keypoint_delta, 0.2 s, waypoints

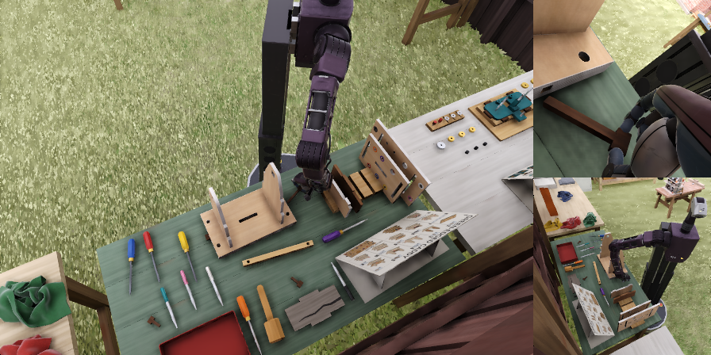R 158 1269 670, 5 100 -1, -68 4 73, 10, tips 14 23 91, 15 54 92, 5 38 52, -9 36 47, -18 35 42. Base. Camera 1300, 1 87 50, 100 -1 0

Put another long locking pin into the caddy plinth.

R499499500489501504504500490t502521488i503480487m500500500r500499500l500500500 B500500500
